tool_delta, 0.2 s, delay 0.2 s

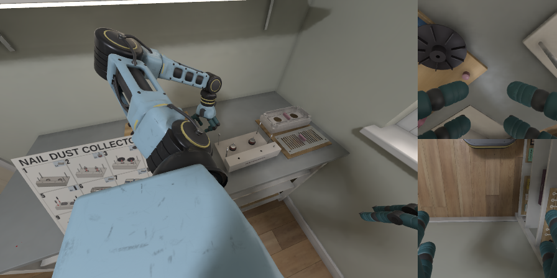R 348 303 8, 0 100 0, -30 0 95, 112, tips 19 -66 131, 19 66 131, -19 66 131, -19 -66 131. L -28 476 472, -16 96 -21, 89 4 -46, 31, tips 19 24 109, 19 -23 109, -19 -23 109, -19 23 109. Base. Head 72 49. Camera 578, 0 75 66, 100 0 0

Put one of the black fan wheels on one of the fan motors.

R500500500500500500500 L511429554516524499501t500500500i500499500m500499500r500501500 B500500500
